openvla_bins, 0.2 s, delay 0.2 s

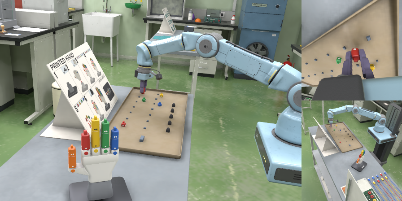R -42 -52 1470, -10 96 27, 42 -20 88, 17. Base. Camera 1430, 7 -93 -37

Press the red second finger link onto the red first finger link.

124 119 87 128 177 143 0 128 128 128
